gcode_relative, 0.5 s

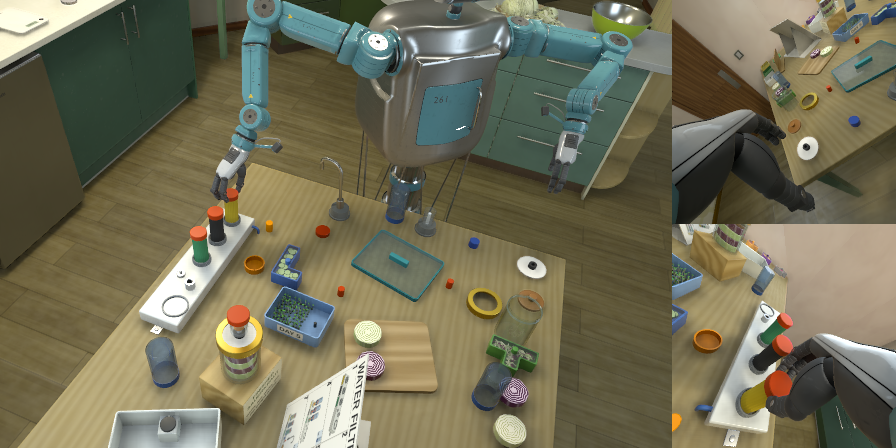R 75 -652 145, 1 -3 -100, 43 -90 3, 33, tips 14 22 124, 22 69 125, 4 70 124. L 396 200 234, 0 0 -100, -78 63 0, 88, tips 15 5 124, 21 -99 126, 4 -98 125. Base. Camera 1192 -944 1146, -63 36 -69, 42 90 9

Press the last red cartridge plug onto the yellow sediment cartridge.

T1 G91 G1 X-1.4 Y-0.9 Z-10.4 A0.0 B0.0 C0.0 S17.5
T1 M100 (thumb) 0.9 3.4 -1.3
T1 M100 (index) -0.6 -2.4 -0.7
T1 M100 (middle) 0.3 -1.2 -0.1
T2 G91 G1 X0.0 Y0.0 Z0.0 A0.0 B0.0 C0.0 S87.6
